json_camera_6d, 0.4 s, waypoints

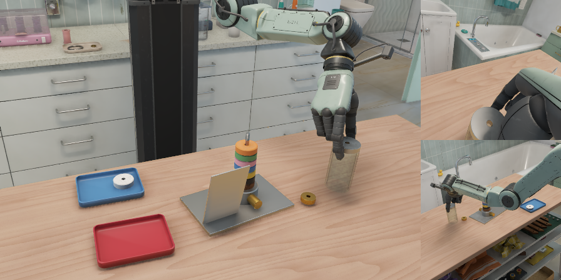R 297 12 941, 22 92 32, -56 39 -73, 34, tips 19 20 148, 19 92 150, 9 54 76, -14 52 68. Camera 1438, 3 -88 -48
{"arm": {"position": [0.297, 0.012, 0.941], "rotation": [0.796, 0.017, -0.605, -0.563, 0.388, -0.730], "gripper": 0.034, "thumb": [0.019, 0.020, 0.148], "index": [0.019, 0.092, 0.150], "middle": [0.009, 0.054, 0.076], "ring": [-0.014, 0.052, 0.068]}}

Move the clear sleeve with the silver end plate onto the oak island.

{"arm": {"position": [0.295, 0.035, 0.953], "rotation": [0.800, 0.005, -0.600, -0.556, 0.385, -0.737], "gripper": 0.020, "thumb": [0.020, 0.033, 0.146], "index": [0.021, 0.079, 0.148], "middle": [0.009, 0.054, 0.076], "ring": [-0.014, 0.052, 0.068]}}
